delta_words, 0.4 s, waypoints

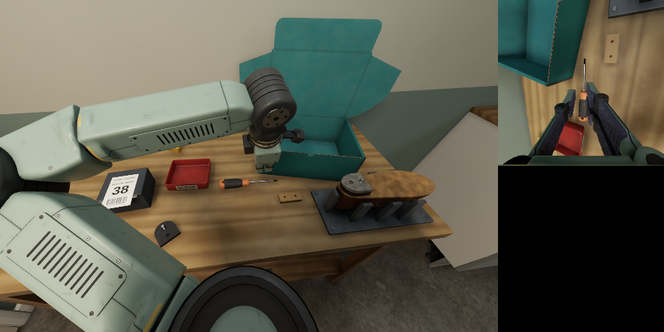R 39 355 354, 4 93 37, 12 37 -92, 18. Base. Head -4 46. Camera 500, 0 72 69, 100 0 0

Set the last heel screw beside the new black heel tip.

R right 155 up 24 near 1 tipnear 7 cw 1 tipright 5 B500500500 E499499
